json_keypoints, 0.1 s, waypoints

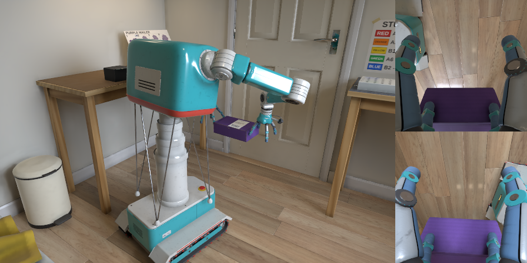R 466 -229 556, 8 12 -99, -79 61 1, 126, tips 0 -73 123, 73 0 123, 0 71 125, -70 0 123. L 429 115 553, 7 -13 -99, 63 78 -6, 126, tips 0 73 123, 73 0 123, 0 -72 124, -75 0 122. Base. Camera -742 -979 1133, 64 67 -38, 72 -69 0
{"right": {"points": [456.5, -244.2, 674.6, 523.5, -274.3, 554.8, 408.2, -184.6, 557.0], "thumb": [0.0, -72.9, 122.9], "index": [73.0, 0.0, 123.2], "middle": [0.0, 71.1, 124.9], "ring": [-70.3, 0.0, 122.7]}, "left": {"points": [421.3, 130.4, 671.3, 474.9, 171.6, 548.1, 383.5, 58.0, 557.0], "thumb": [0.0, 72.7, 123.3], "index": [73.0, 0.0, 122.7], "middle": [0.0, -72.3, 123.9], "ring": [-74.6, 0.0, 122.4]}, "base": [0.0, 0.0, 0.000]}

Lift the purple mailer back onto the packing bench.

{"right": {"points": [455.7, -230.9, 695.5, 521.8, -255.9, 574.2, 407.0, -166.3, 580.8], "thumb": [0.0, -72.9, 122.8], "middle": [0.0, 100.2, 104.1], "ring": [-87.2, 0.0, 111.2]}, "left": {"points": [421.3, 119.1, 693.3, 473.8, 154.8, 567.9, 381.1, 42.8, 582.4], "thumb": [0.0, 72.7, 122.7], "index": [72.3, 0.0, 122.4], "middle": [0.0, -103.7, 100.6], "ring": [-97.4, 0.0, 107.8]}}
